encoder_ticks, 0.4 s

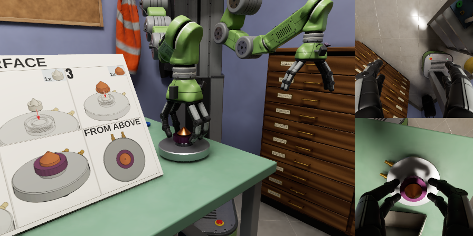R joints -18 45 8 47 137 124 97, 637 -21 54, 0 0 -100, 55 84 0, 59, tips 18 -37 147, 18 38 146, -18 38 147, -18 -37 147. L joints 35 -40 95 63 75 -165 130, 359 392 144, 0 0 -100, 0 -100 0, 126, tips 18 74 147, 18 -74 147, -18 -74 147, -18 74 147. Torso joints 753. Base. Camera 1264 26 270, -96 -10 -26, -10 99 -1
1848,2560,2142,2582,3601,3464,3155,59,18,-37,147,18,38,146,-18,38,147,-18,-37,147,2446,1595,3127,2770,2900,175,3526,126,18,74,147,18,-74,147,-18,-74,147,-18,74,147,753,0,0,2048

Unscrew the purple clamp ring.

1848,2568,2125,2593,3597,3471,3374,30,18,-29,146,18,29,145,-18,28,146,-18,-28,146,2446,1595,3127,2769,2900,175,3525,126,18,74,147,18,-74,147,-18,-74,147,-18,74,147,753,0,0,2048
